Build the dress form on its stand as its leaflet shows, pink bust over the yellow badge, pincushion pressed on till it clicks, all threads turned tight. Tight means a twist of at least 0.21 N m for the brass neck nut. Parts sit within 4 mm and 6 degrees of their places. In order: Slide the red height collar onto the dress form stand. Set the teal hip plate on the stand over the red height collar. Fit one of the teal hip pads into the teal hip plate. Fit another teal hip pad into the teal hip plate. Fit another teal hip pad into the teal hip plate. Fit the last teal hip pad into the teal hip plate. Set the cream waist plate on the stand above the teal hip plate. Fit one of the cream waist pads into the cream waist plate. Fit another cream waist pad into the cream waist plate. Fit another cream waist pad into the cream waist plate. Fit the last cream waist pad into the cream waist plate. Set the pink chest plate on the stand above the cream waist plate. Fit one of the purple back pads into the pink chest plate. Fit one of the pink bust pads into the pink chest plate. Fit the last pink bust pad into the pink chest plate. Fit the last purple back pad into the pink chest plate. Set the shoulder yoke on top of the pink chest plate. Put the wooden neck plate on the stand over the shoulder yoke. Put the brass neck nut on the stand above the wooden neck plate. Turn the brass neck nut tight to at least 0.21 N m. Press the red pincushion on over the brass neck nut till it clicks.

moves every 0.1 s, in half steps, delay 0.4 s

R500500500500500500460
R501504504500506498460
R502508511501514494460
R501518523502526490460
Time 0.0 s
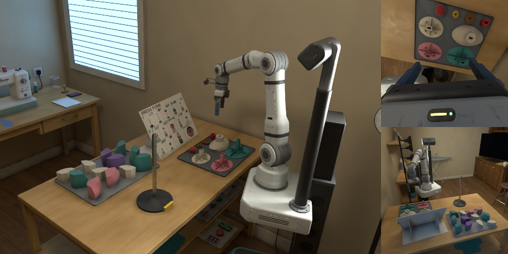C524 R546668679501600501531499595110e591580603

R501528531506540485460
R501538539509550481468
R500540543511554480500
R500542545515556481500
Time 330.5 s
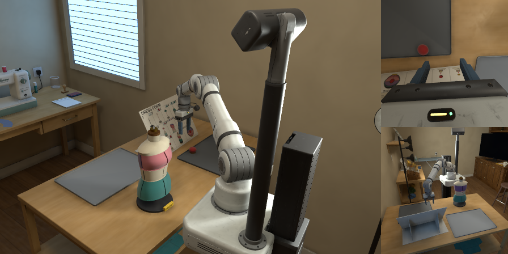C524 R502702676504600494446497416068e522612596

R513552513
R503526505
R502510500502500500500
hold
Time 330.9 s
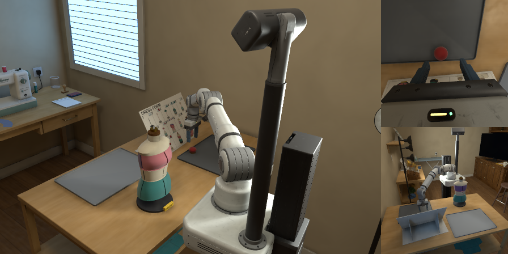C524 R512719687501600498445499416068e526627601

hold
hold
R500516502
R500534500
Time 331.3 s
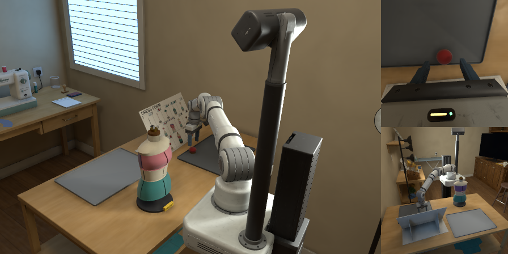C524 R513724688501600499446500416068e527632603

R500550500
R500552500
R500548500
R500538500
R500522500
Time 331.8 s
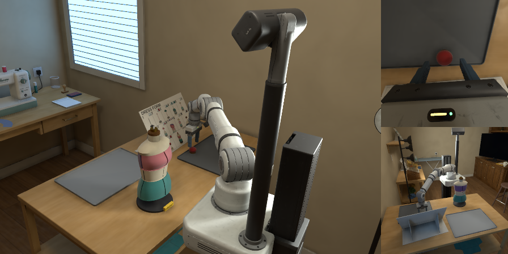C524 R513727688501600500446500416068e527635603

R500508500
hold
hold
R500500500500500500460
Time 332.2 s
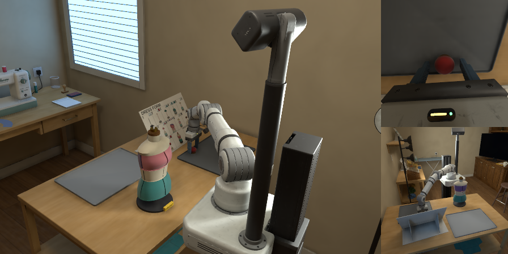C524 R513736688501600499446500416068e527643604

R500498500500500500460
R500498500500500500460
R500498500500500500460
R500500498500500500460
R500500498500500500460
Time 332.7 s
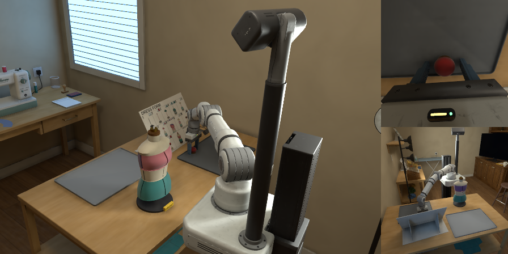C524 R513737688501600500446500416068e527644604

R500500500500500500490
R500500500500500500490
R500500500500500500490
hold
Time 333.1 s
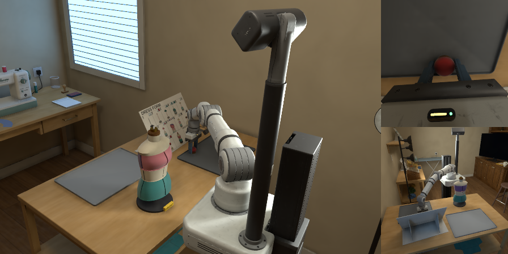C524 R513737688501600500446500416045e527644604

hold
hold
hold
hold
R500490500
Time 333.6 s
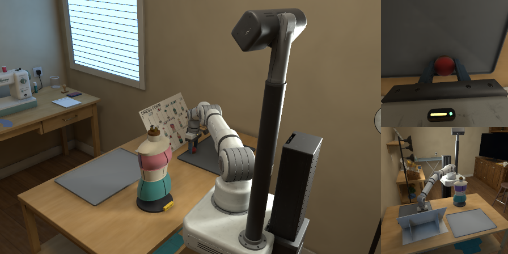C524 R513737688501600499446500416044e527644604

R500470500
R493440496500496500500
R479414485500490500500
R462398470500482500500
R451390455500476500500
R448390442500472500500
R453392431500472500500
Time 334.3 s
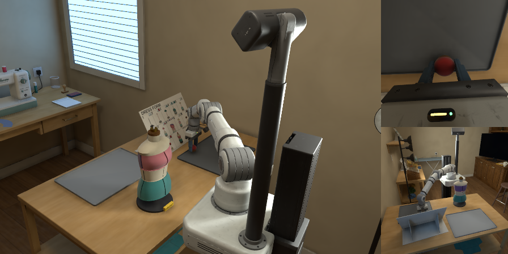C524 R512732688501600500446500416044e527638603

R457396422498472500500
R463400415498472500500
R466406410498472500500
R470410402498472500500
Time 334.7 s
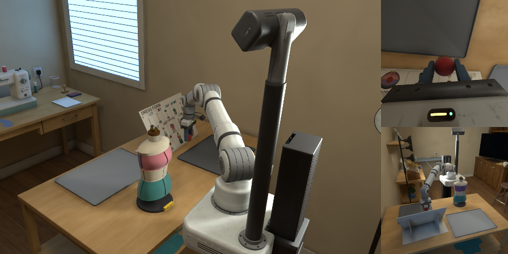C524 R504711680501600501460501408044e523614597

R473416397498470500500
R472420393498470500500
R473424391498470500500
R469426390498468500500
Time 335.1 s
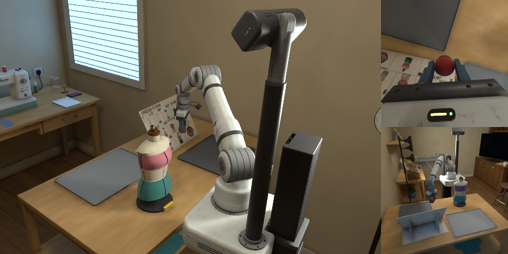C524 R496691663501600501478501402044e520591583

R467428389498464500500
R463430388498462500500
R461432388498462500500
R459434389498460500500
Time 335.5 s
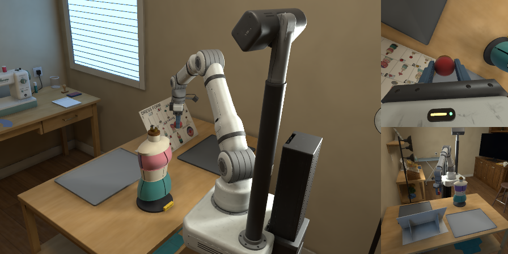C524 R489673639501600501502501400044e520568561

R459434389498458500500
R459434389498456500500
R461434388498454500500
R466436385498452500500
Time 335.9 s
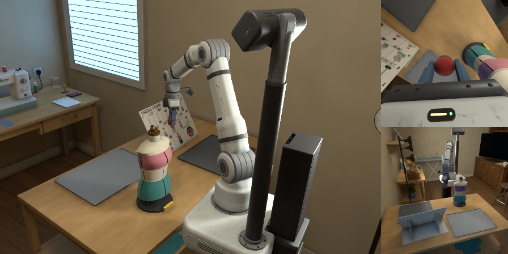C524 R483660619501600501524501403044e522559546

R474438385498454501500
R481442389498454501500
R486456404498460500500
R485478426498466500500
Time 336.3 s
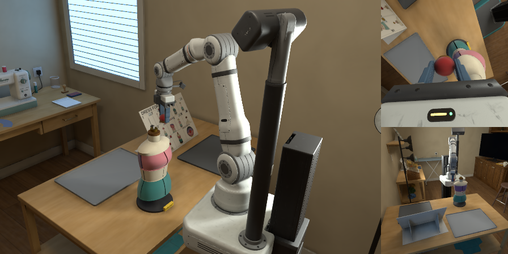C524 R475647597501600502552501415044e526552529

R481500458498476500500
R479518487500486500500
R481522502
R489514504
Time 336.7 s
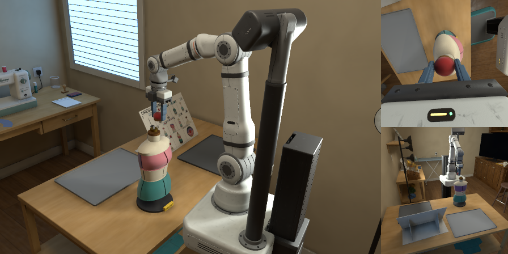C524 R471636575501600502576500435044e535548514

hold
hold
hold
hold
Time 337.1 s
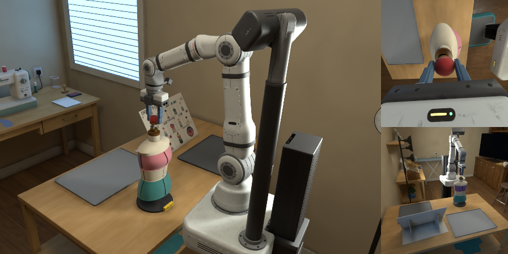C524 R466639570501600502583500444044e534548514

R500508500
R500516500499500498500
R500520500
R500518500
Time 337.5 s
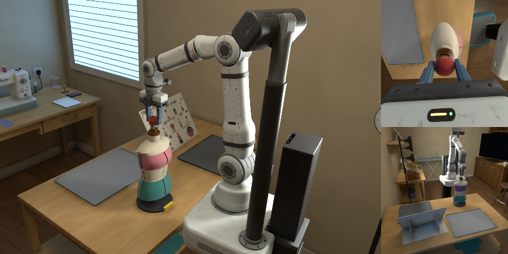C524 R466639570501600502583500444044e534548514

R502512500
hold
R500500500
hold
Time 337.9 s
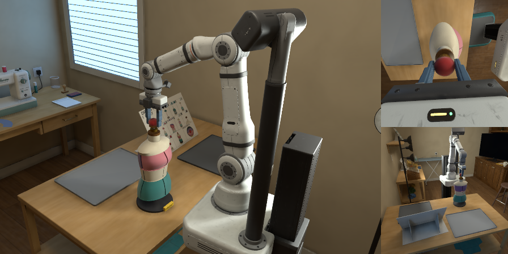C524 R466642570502600501583499444044e532549515

hold
R500506500
R500512500
R500518500
R500524500
R500528500
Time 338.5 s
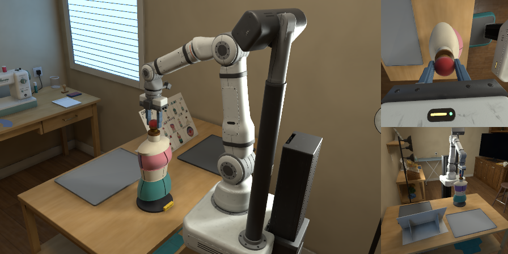C524 R467643570502600501583499444044e532549515

R500532500
hold
hold
R500528500
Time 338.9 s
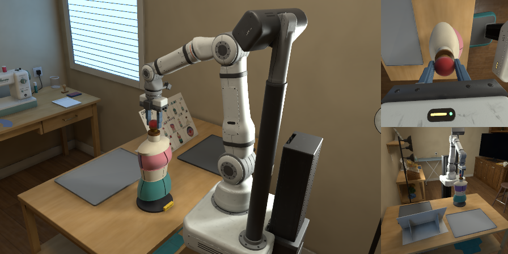C524 R466643570501600501583500444044e532549516

R500520500
R500514500
R500508500
R500502500
R500498500
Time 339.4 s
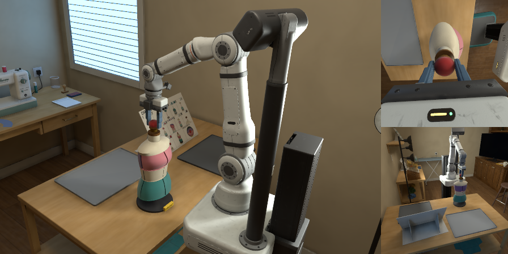C524 R466643570501600501583500444044e532549516

R500494500
R500492500
hold
hold
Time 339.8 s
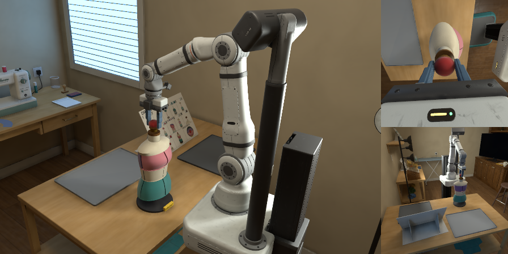C524 R466643570501600501583499444044e532549515

R500492500500500498528
hold
hold
hold
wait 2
